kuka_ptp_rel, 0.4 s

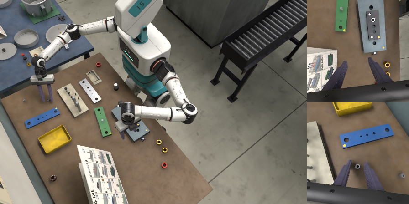R joints 79 31 -81 55 -81 65 -42, 664 -177 25, 23 41 -88, 87 -49 0, 40. L joints 124 72 -108 107 -76 101 -55, 400 380 182, 0 0 -100, -100 -1 0, 67. Torso joints 356. Base. Camera 693 858 1453, -35 -38 -86, -80 59 7

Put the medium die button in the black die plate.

R: PTP_REL {A1 -0.26, A2 0.12, A3 0.28, A4 -0.09, A5 0.38, A6 -0.09, A7 -0.39}
R: GRIP(7.5)
